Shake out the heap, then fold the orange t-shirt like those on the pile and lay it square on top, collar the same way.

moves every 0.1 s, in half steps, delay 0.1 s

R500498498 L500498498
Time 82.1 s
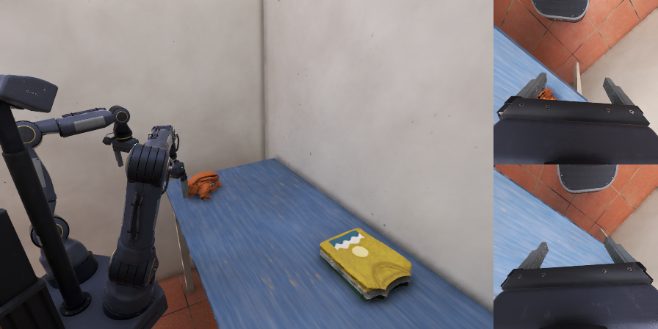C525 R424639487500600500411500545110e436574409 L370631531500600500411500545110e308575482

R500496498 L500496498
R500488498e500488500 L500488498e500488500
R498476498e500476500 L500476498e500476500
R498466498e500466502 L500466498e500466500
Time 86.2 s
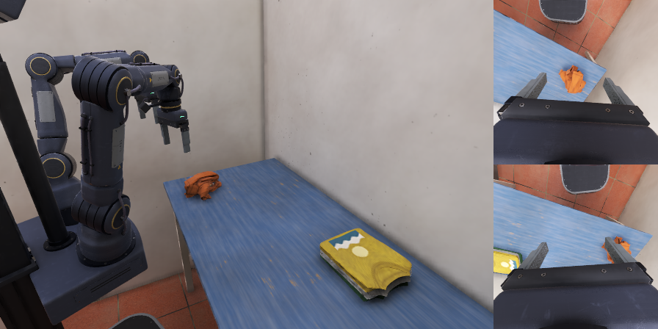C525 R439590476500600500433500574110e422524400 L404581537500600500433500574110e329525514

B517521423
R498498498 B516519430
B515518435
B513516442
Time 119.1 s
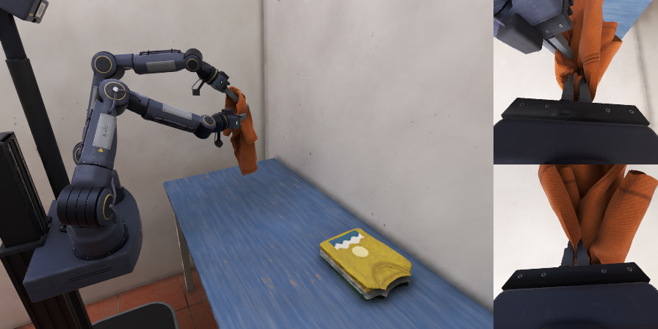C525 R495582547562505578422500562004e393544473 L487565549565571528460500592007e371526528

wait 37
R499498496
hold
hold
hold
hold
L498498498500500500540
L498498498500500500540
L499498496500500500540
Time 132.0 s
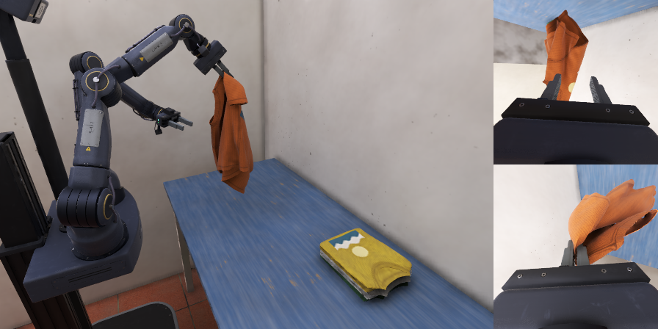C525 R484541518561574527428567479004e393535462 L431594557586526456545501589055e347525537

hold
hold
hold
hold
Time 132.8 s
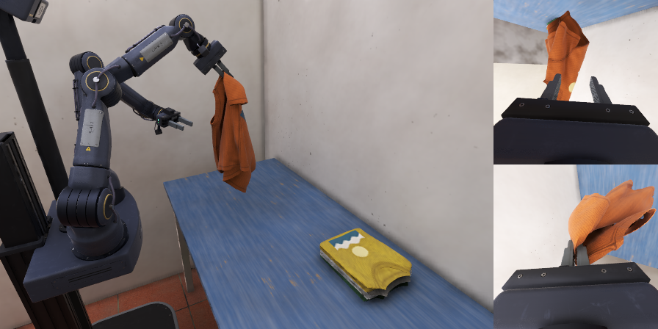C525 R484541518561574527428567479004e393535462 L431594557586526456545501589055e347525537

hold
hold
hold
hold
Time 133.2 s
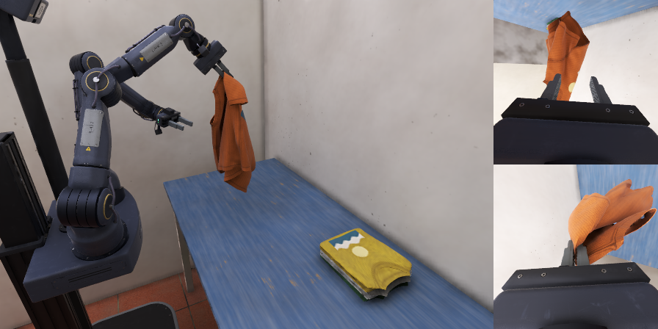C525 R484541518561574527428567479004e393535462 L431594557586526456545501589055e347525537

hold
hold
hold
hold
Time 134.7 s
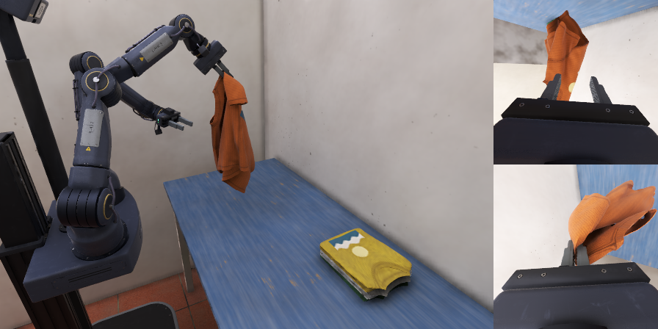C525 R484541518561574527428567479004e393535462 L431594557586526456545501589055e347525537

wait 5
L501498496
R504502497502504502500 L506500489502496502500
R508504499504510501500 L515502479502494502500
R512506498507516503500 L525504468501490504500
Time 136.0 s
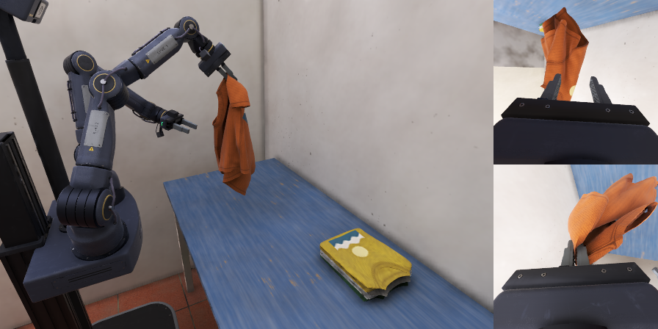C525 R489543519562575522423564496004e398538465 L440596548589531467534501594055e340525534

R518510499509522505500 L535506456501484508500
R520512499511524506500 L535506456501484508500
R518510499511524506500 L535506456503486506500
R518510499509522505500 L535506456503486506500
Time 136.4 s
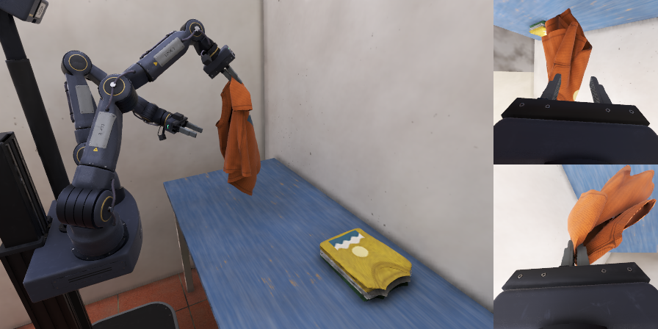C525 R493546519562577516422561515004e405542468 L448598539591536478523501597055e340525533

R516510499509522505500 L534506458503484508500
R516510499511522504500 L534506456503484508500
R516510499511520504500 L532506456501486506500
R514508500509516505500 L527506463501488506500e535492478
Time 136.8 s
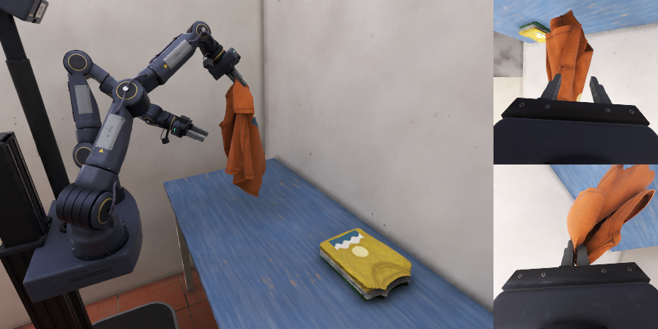C525 R497548520562578511424556532004e413546469 L456600530590541489512500599055e345524532

R510504498507512503500 L518504475501490504500e528490473
R504502497502508502500 L510500484
hold
hold
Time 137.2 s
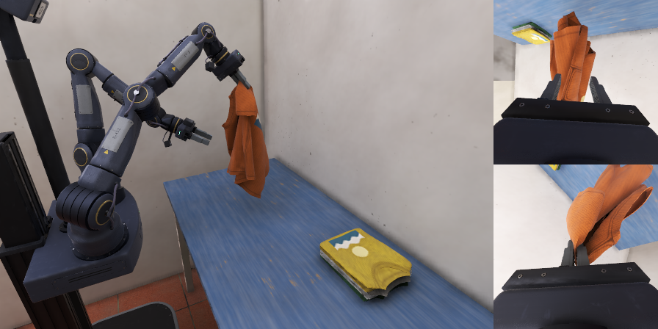C525 R499550520561579509425553540004e419548469 L459601526590544494506500600055e348523529

R497498496
hold
hold
hold
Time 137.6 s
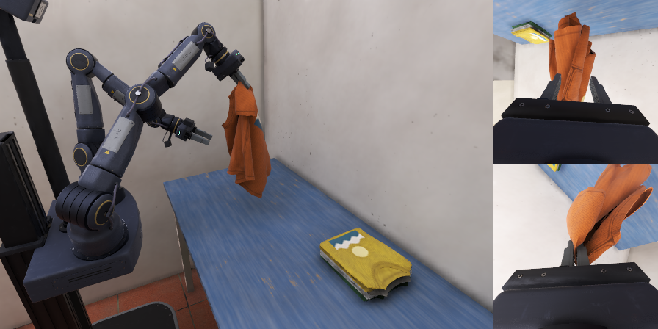C525 R499550520561579509425553539004e419548469 L459601526590544494506500600055e348523529

hold
hold
hold
hold
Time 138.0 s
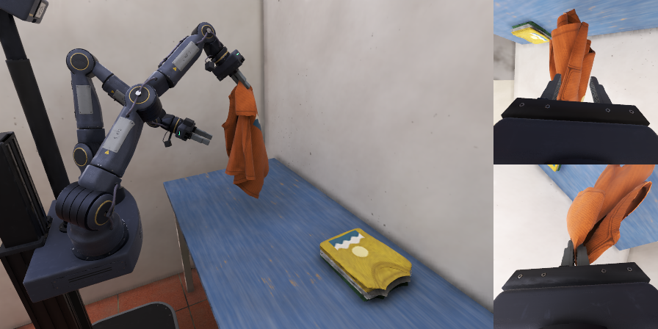C525 R499550520561579509425553539004e419548469 L459601526590544494506500600055e348523529

hold
hold
hold
hold
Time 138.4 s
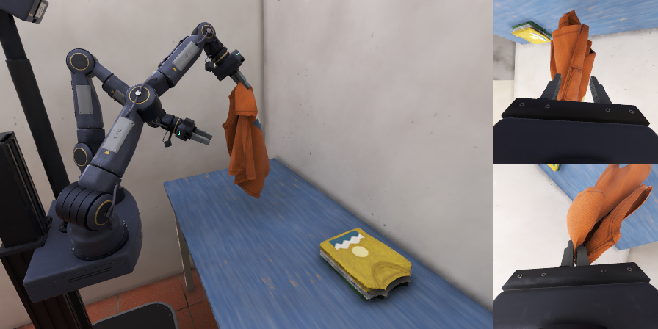C525 R499550520561579509425553539004e419548469 L459601526590544494506500600055e348523529

hold
hold
hold
hold
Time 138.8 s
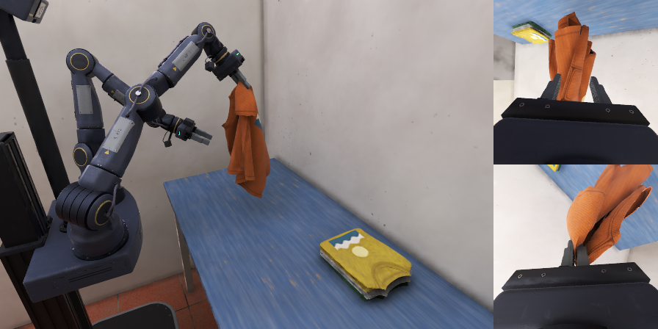C525 R499550520561579509425553539004e419548469 L459601526590544494506500600055e348523529

hold
hold
hold
hold
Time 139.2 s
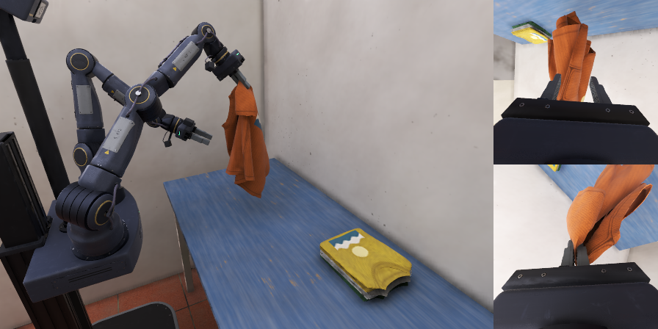C525 R499550520561579509425553539004e419548469 L459601526590544494506500600055e348523529

hold
hold
hold
hold
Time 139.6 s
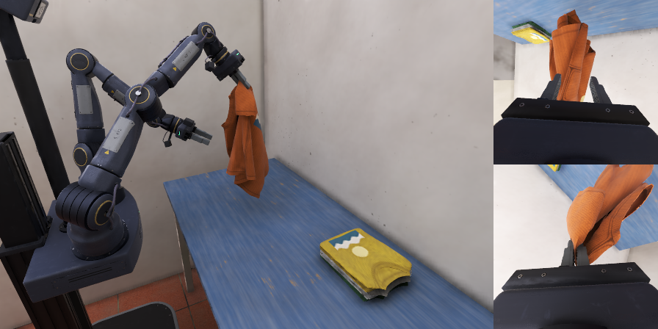C525 R499550520561579509425553539004e419548469 L459601526590544494506500600055e348523529

hold
hold
hold
hold
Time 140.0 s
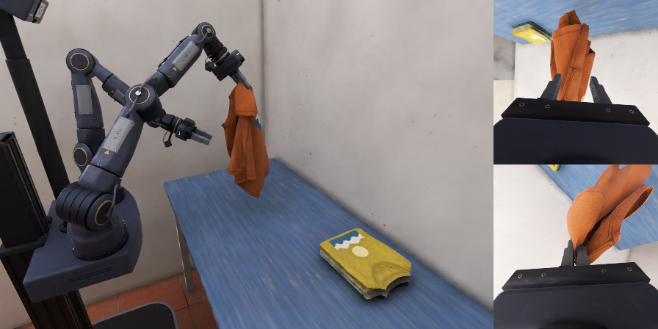C525 R499550520561579509425553539004e419548469 L459601526590544494506500600055e348523529

hold
L508500497500498502494
L518504497
L530510497500496502500e546494470
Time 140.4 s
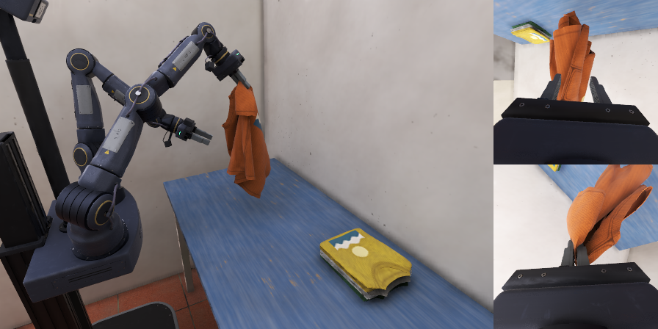C525 R499550520561579509425554539004e419548469 L461601526589544495506500600055e351523528

L534514497500494502500e556494459
L540514494502494502500e559498452
L538514498500492502500e560502454
L538514498500492502500e557504452
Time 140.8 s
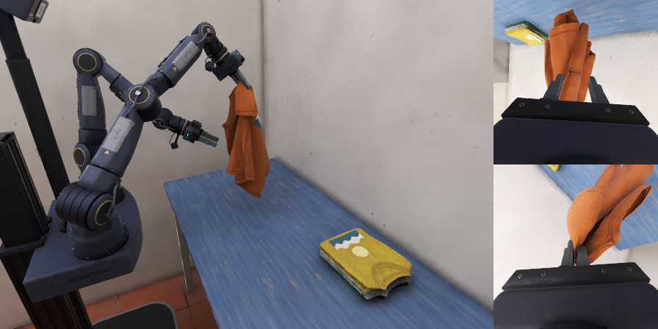C525 R499550520561579509425553539004e419548469 L469604526589546498502500600049e363522519

L538514498500494502500e558508454
L538516496e554512459
L538518496500498500500e555514463
L536518496e553516465
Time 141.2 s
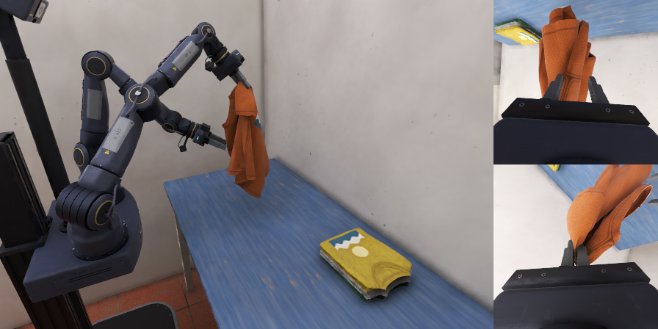C525 R499550520561579509425553539004e419548469 L477608526588547501498500600049e374524510

L534516497e549518466
L528514496e540516473
L521510495e529514481
L510504498e517508489
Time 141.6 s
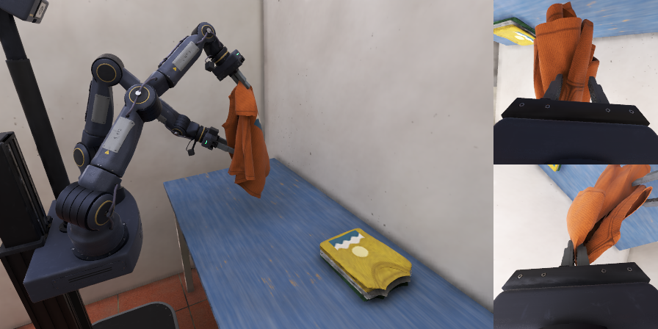C525 R499550520561579509425553539004e418548469 L484612525588547502498501600049e383527504

hold
hold
hold
hold
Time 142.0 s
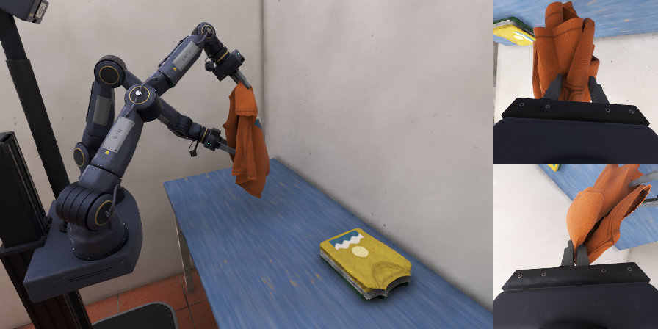C525 R499550520561579509425553539004e419548469 L485612525588547502498501600049e383528503

hold
hold
hold
hold
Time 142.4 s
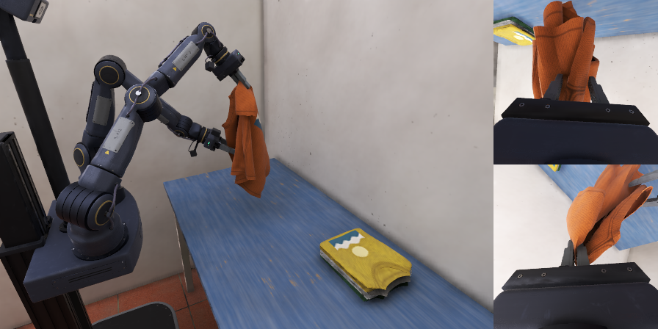C525 R499550520561579509425553539004e419548469 L485612525588547502498500600049e383528503

hold
hold
L498498498500500500460
L498498498500500500460
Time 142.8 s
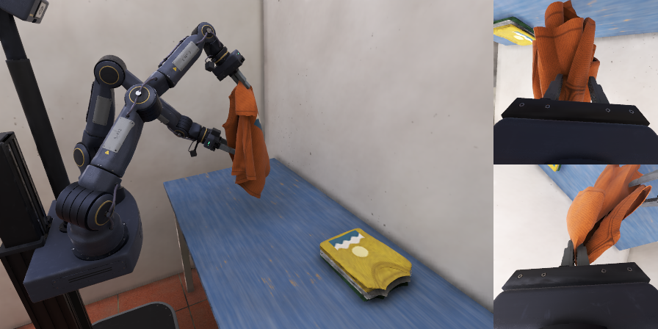C525 R499550520561579509425553539004e419548469 L485612525588547502498500600049e383528503

L498498498500500500460
hold
L500498498500500500460
L500498498502500500490
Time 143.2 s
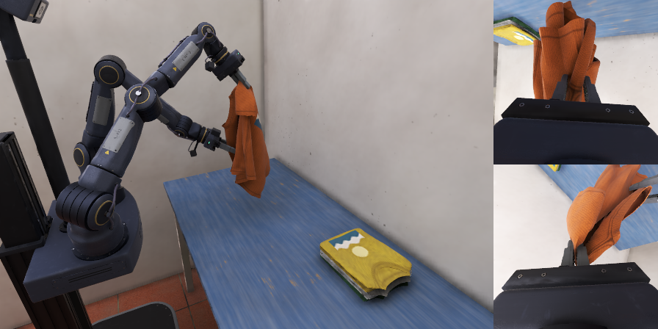C525 R499550520561579509425553539004e419548469 L485612525588547502498501600015e383528503

L498498498502500500493
L498498498500500500500
hold
L498498498500500500491
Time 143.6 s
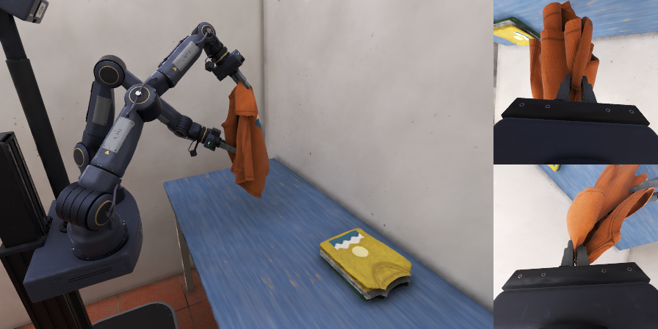C525 R499550520561579509425553539004e419548469 L485612525588547502498500600019e383528503

L498498498500500500491
L498500498500500500495
hold
hold
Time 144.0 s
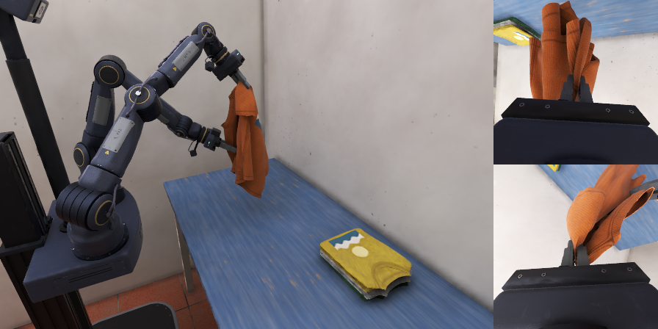C525 R499550520561579509425553539004e419548469 L485612525588547502498500600010e383528503

hold
hold
hold
hold
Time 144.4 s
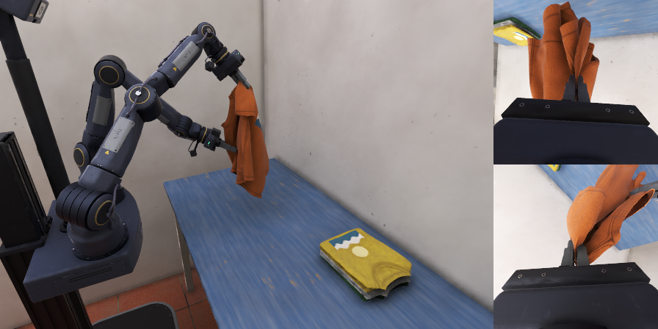C525 R499550520561579509425553539004e419548469 L485612525588547502498500600003e383528503

hold
hold
hold
hold
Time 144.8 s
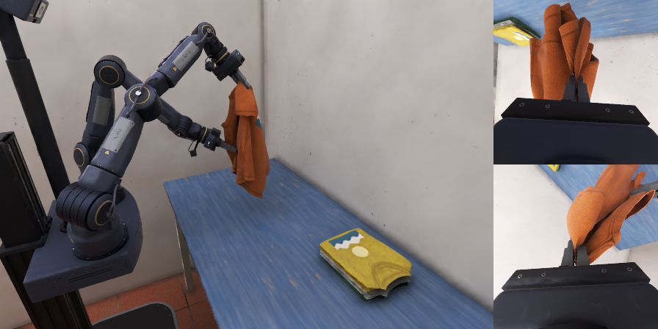C525 R499550520561579509425553539004e419548469 L485612525588547502498500600003e383528503

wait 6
R497498492500496500500 L490492502505502503500
R494498485500494500500 L481484507511506506500
R490496477498490498500 L468476513516510510500
R490498473496486499500 L460474516518512513500
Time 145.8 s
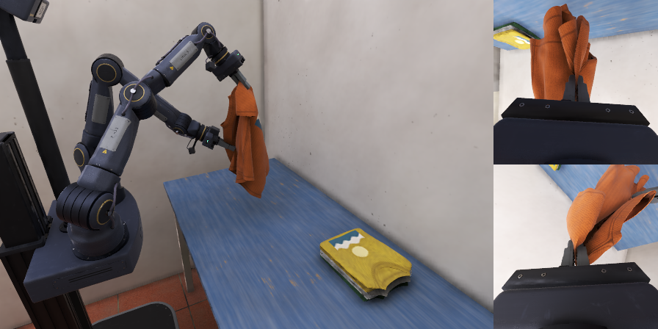C525 R498550518561579511424554535004e412545468 L482610527586551502502493600003e377525508

R489498471496484499500e457480495 L458474519521512515500
R492500473496486499500 L460476518521512515500
R492498477498490498500 L470482515516510512500e444504604
R495498483498492500500 L478482514513506506500e456512594
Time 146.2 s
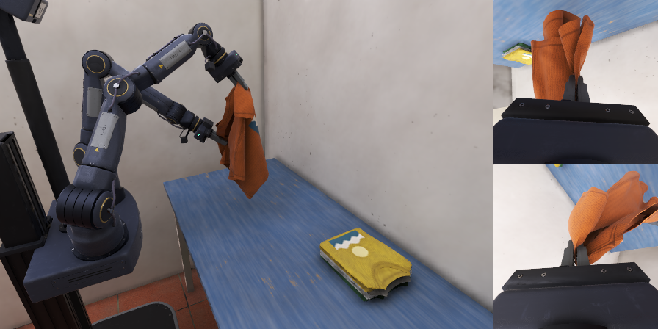C525 R497550512560579515421555526004e403540467 L474605531581559502511480597003e364524526

R496498486498494500500 L481482509511506504500e466514564
R496500486498494500500 L483484505509506507500e470512543
R494498485498494498500 L482484501509508507500e474508530
R494498485498494500500 L480486503511508506500e477504520
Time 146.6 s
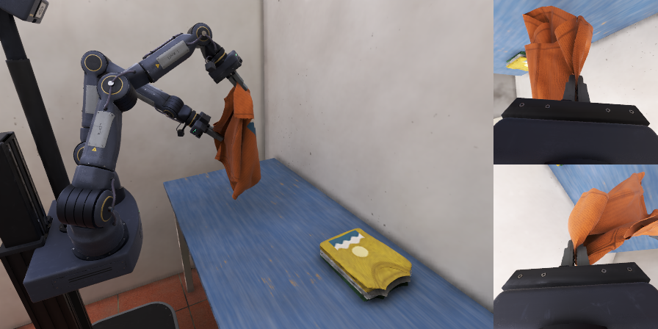C525 R496550510559579517420556521004e401539465 L470601534578562504516474595003e357526537

R496498485500494500500 L481486505511506506500
R496498490500496500500 L488492502
R497498494
hold
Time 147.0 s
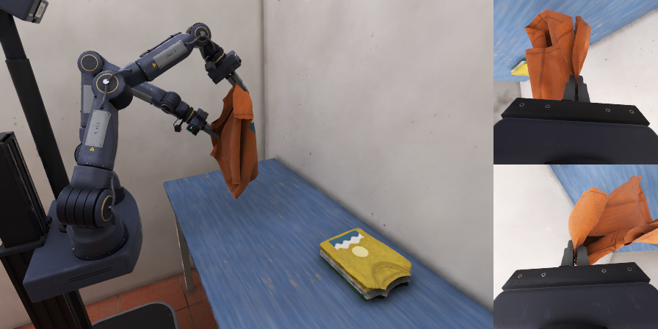C525 R496550509559579518419556518004e399537464 L468600535577564505520470593003e353526538

hold
hold
hold
hold
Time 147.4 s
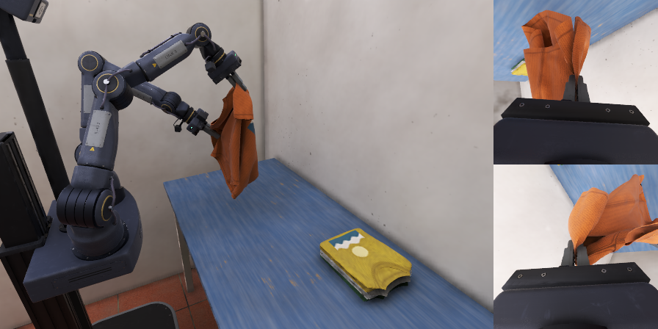C525 R496550509558579518419556518004e399537464 L468600535577564505520470593003e354526538

hold
hold
hold
hold
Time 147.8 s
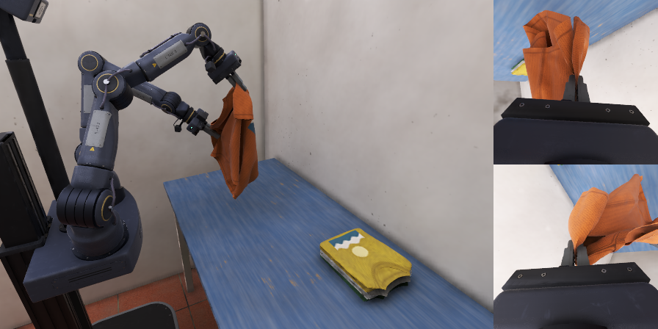C525 R496550509558579518419556518004e399537464 L468600535577564505520470593003e354526538

hold
hold
hold
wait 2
Le500506514
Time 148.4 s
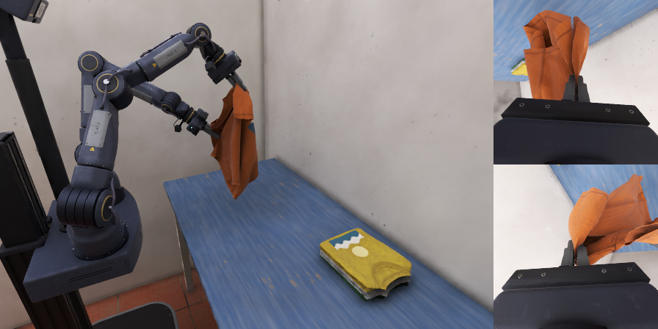C525 R496550509558579518419556518004e399537464 L468600535577564505520470593003e354526538

hold
Le499508520
hold
Le500510522
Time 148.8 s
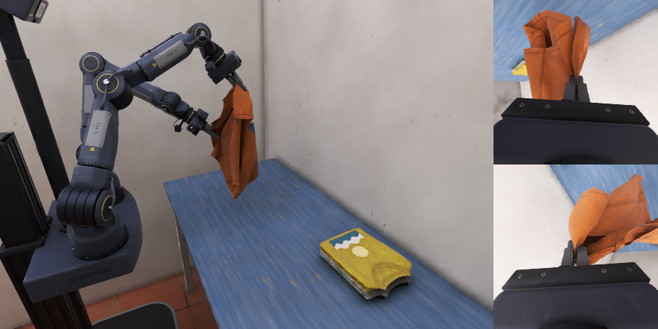C525 R496550509558579518419556518004e399537464 L468600535577564505519470593003e353527542

R498498500 L503500493498500498500
R501498506502504500500 L509506492493496495500
R504498510502508500500 L516510485491492491500
R504498515502512500500 L520516483486486490500e532502495
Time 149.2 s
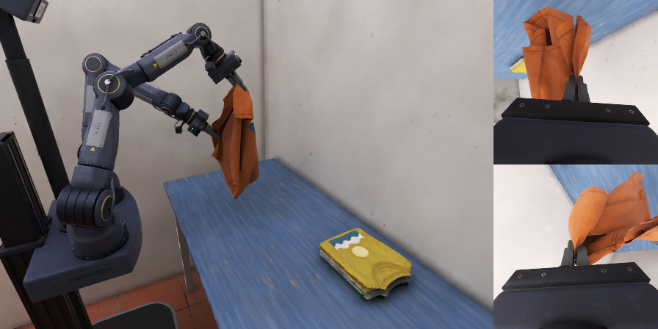C525 R496550510559579517420556521004e401539465 L470601534579562504516473595003e356528543

R505498517504512499500 L523520480484484488500e537506502
R505500521504514501500 L525522480482484487500
R505498521504514501500 L527520477479484485500
R506498523504514501500 L529520477477484483500
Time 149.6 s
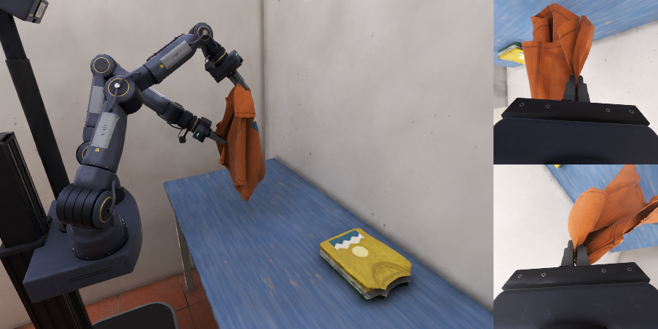C525 R498550515560579513422554531004e407543468 L475606530583555506503485599003e364531546

R504498524504514499500 L529520477479484483500
R505498517504512499500 L523514482484486486500
R502498512504508501500 L516508487486488490500
L509504491
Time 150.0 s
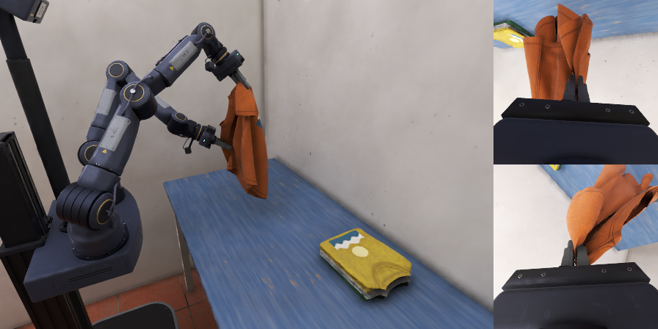C525 R499550520561579509425553539004e417548469 L481610526588548508492499600003e372538553

R498500498500502500500
hold
hold
hold
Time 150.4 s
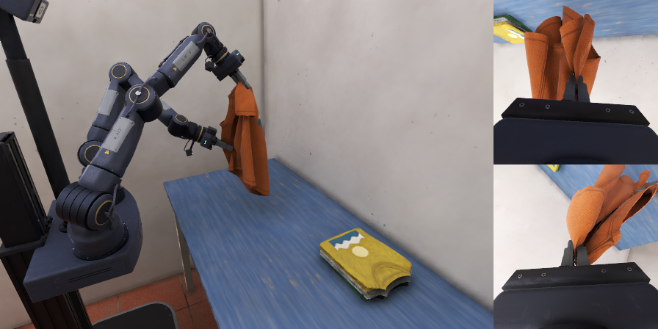C525 R499550520561579509425553539004e419548469 L481610526588547508491500600003e373538553

hold
hold
hold
hold
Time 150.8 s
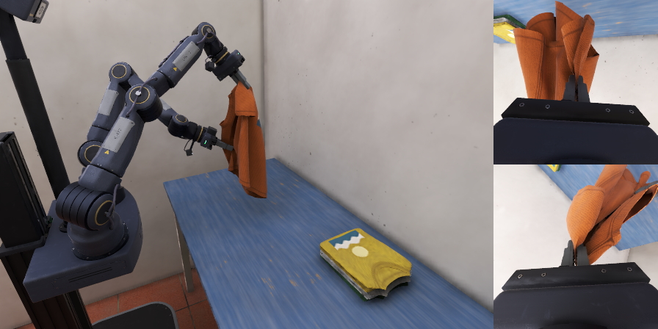C525 R499550520561579509425553539004e419548469 L481610526588547508491500600003e373538553

L498498498500500500540
L498498498500500500540
L498498498500500500540
L499498496500500498540
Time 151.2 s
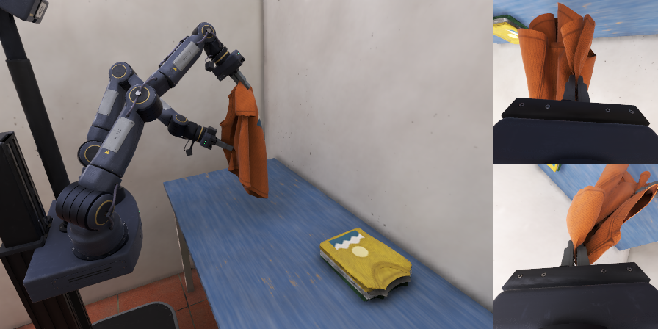C525 R499550520561579509425553539004e419548469 L481610526588547508491500600003e373538553

L499498496500500498540
L498498498500500500528
L498498498
hold
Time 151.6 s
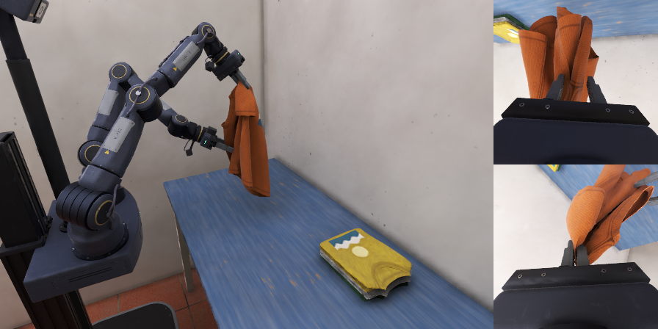C525 R499550520561579509425553539004e419548469 L481610526588547508491500600043e373538553

hold
hold
hold
hold
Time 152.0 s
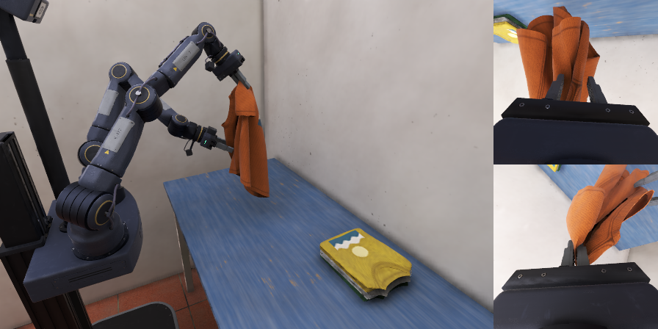C525 R499550520561579509425553539004e419548469 L481610526588547508491500600044e373539553

hold
hold
hold
hold
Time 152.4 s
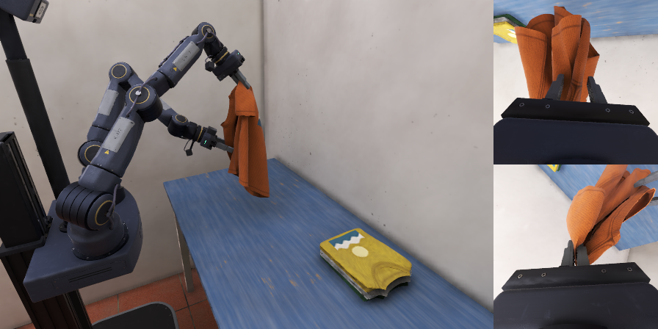C525 R499550520561579509425553539004e419548469 L481610526588547508491500600044e373539553

hold
hold
hold
hold
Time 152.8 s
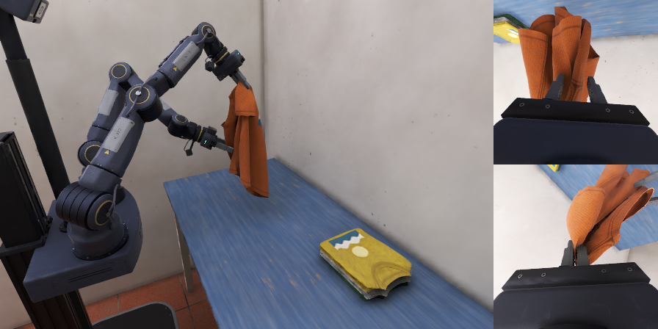C525 R499550520561579509425553539004e419548469 L481610526588547508491500600044e373539553

hold
hold
hold
hold
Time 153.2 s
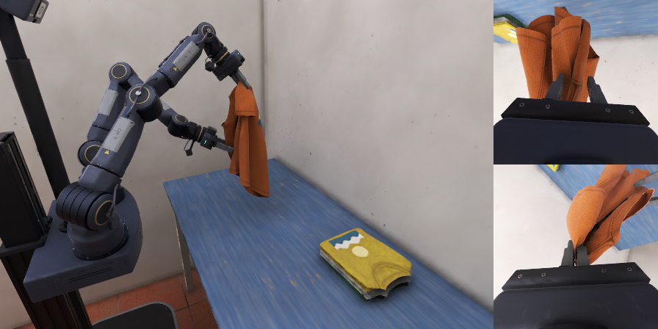C525 R499550520561579509425553539004e419548469 L481610526588547508491500600044e373539553

hold
hold
hold
hold
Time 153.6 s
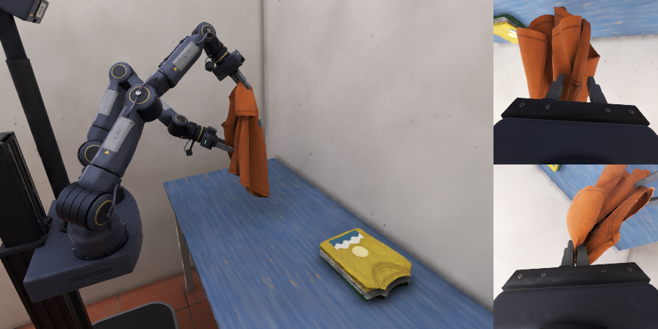C525 R499550520561579509425553539004e419548469 L481610526588547508491500600044e373539553

hold
hold
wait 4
L495498505
L492496511
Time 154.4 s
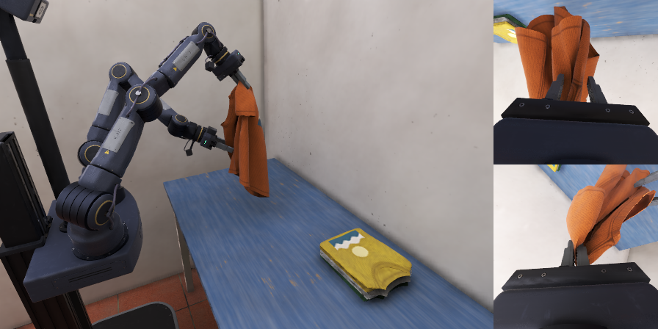C525 R499550520561579509425553539004e419548469 L481610526588547508491500600044e373538553

L490494516
L490494516
hold
L498498502
